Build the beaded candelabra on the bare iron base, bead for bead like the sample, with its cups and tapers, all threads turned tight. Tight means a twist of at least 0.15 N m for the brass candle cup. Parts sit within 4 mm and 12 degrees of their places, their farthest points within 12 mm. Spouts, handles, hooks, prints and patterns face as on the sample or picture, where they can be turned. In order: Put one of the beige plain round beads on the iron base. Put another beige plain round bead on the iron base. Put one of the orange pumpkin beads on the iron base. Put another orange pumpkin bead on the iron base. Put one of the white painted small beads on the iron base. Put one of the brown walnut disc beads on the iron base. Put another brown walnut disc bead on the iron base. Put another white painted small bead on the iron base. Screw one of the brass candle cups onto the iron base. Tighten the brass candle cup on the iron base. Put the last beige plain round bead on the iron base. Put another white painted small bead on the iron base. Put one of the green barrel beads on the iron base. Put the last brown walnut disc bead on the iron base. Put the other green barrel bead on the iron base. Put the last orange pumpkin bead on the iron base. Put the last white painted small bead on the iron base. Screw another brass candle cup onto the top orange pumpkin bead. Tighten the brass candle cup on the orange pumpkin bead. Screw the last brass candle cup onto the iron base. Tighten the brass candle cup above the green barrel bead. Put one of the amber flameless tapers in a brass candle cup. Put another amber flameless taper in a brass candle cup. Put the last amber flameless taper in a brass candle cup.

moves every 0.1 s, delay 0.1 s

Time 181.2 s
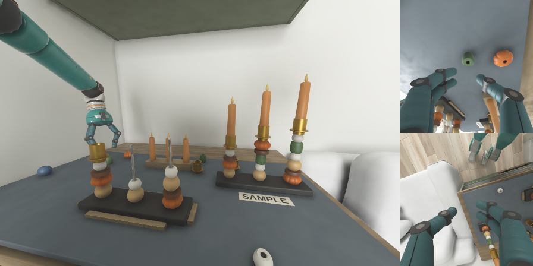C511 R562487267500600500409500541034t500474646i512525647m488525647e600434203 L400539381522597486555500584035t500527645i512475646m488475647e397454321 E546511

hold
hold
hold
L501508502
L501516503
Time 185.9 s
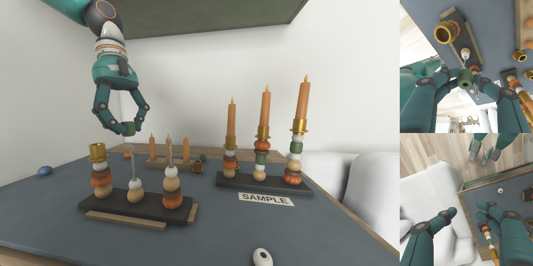C511 R562488267500600499409500541034t500474646i512525647m488525647e600434203 L458509323520597485560500580020t500519645i512482646m488482646e391424291 E546511

L506499494499501499500
hold
hold
hold
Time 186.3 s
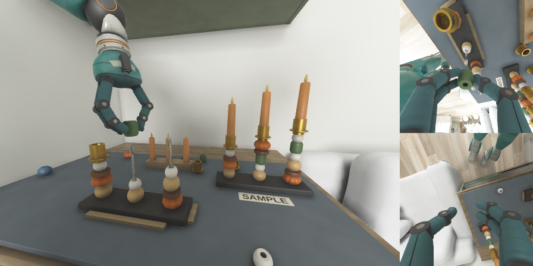C511 R562488267500600499409500541034t500474646i512525647m488525647e600434203 L460509322520597484561500579020t500519645i512482646m488482646e391424292 E546511

hold
L498505501
L496510503
L497513503
L499515501
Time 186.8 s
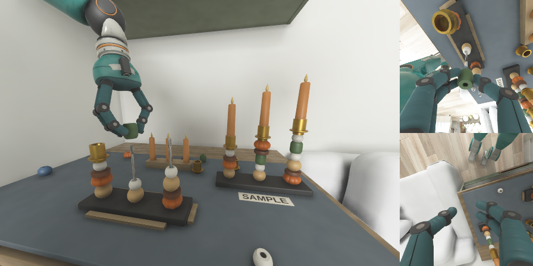C511 R562488267500600500409500541034t500474646i512525647m488525647e600434203 L459511323520597484561500579020t500519645i512482646m488482646e391425293 E546511

L500516500
L500517500
L500524500
L500532500
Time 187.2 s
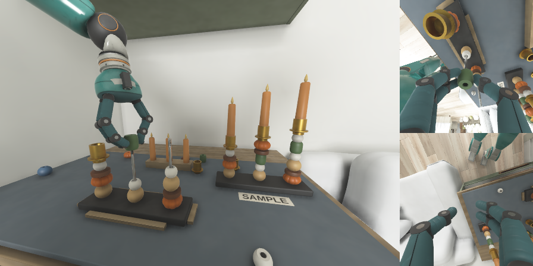C511 R562488267500600500409500541034t500474646i512525647m488525647e600434203 L459519323520597484561500579020t500519645i512482646m488482646e393426298 E546511

L499534500
L500532499
L500524499
L500514500t500491497i500505498m500508497
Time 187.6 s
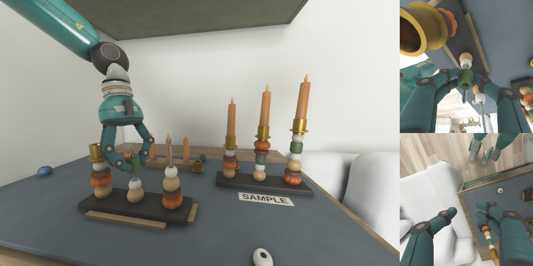C511 R562488267500600499409500541034t500474646i512525647m488525647e600434203 L459533323520596484561501579020t500519645i512483646m488482646e395431305 E546511

L500506501t500497499i500502499m500503499
Lt500501500i500499500m500499500
Lt500502500i500498500m500498500
Lt500503500i500497500m500497500
